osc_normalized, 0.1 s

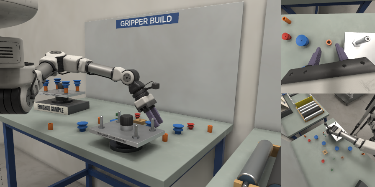R 696 -242 74, 17 -55 -82, -95 -30 0, 48. Base. Camera -42 -733 335, 77 61 -16, 62 -78 2

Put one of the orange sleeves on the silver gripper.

[0.007, -0.027, -0.029, 0.000, 0.001, -0.027, 0.13, 0.000, 0.000, 0.000]
